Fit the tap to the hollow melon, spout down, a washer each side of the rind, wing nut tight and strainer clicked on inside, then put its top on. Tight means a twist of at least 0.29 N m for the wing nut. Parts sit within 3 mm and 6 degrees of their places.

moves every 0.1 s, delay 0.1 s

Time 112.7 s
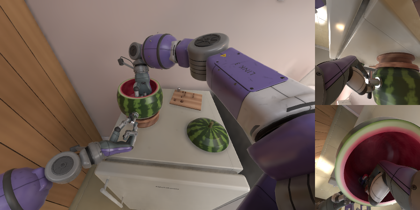C541 R480579340493534406525592531000t521544580i518548625m506544574r490540566e533526328 L476585321540469586433426505009t519471625i516440625m506455563r490457556e397564223 E467541

R502499505 Lt503485496i502512497
R502498509 Lt504483495i502513496
R502497514501499500500 Lm500500499
R502494517503497502500
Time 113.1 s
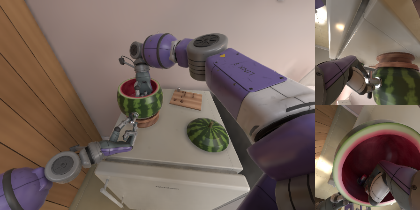C541 R481578343493534406525592531000t521544580i518548625m506544574r490540566e530527328 L476585321540469586433426504009t520471625i515440626m507455563r490457556e397564223 E467541

R500491515508494504500
R498489512512492505500
R497487510514491506500
R496488509514491507500
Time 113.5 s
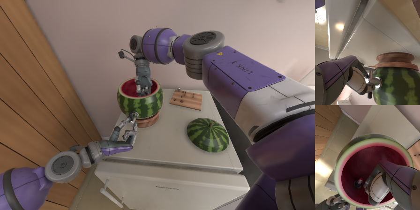C541 R481575349499545411516588544000t521544580i518548625m506544574r490540566e531522327 L476585322540469586433426504009t521471625i516440626m507455562r490457556e397564223 E467541

R496488509514490507500 L500501499
R497489508513491506500
R498491506510493505500
R499495503507496503500 L500501499499500499500
